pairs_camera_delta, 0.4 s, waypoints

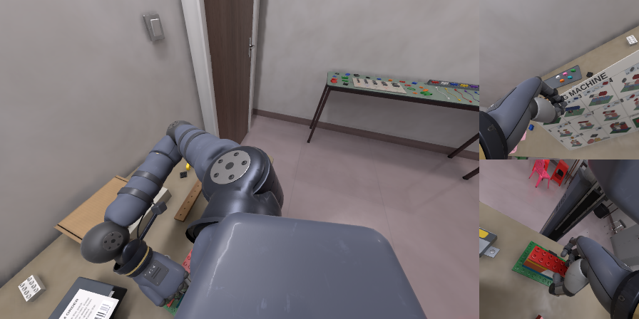R -155 314 429, 2 66 75, 87 36 -33, 24, tips 16 20 107, 16 74 108, 6 43 73, -10 41 63, -22 39 58. L -388 479 -74, 0 70 72, 99 9 -8, 0, tips 15 -41 124, 23 -50 125, 6 -49 125, -10 -41 60, -22 -40 55. Base. Head -83 46. Camera 602, 0 -70 -72

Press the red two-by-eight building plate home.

R: position x=-8 y=-27 z=+17 rotation rx=-0.7 ry=-0.2 rz=+0.2 grip=+1 thumb thumb_x=+0 thumb_y=+0 thumb_z=+0 index index_x=+0 index_y=+0 index_z=+0 middle middle_x=+0 middle_y=+0 middle_z=+1 ring ring_x=+0 ring_y=+0 ring_z=+1 little little_x=+0 little_y=+0 little_z=+1 | L: position x=+0 y=-1 z=+1 thumb thumb_x=+0 thumb_y=-3 thumb_z=-1 index index_x=+0 index_y=+2 index_z=-1 middle middle_x=+0 middle_y=+1 middle_z=-1 ring ring_x=+0 ring_y=+0 ring_z=-1 little little_x=+1 little_y=+0 little_z=-1 | base forward=+0 left=+0 turn_left=+0.0
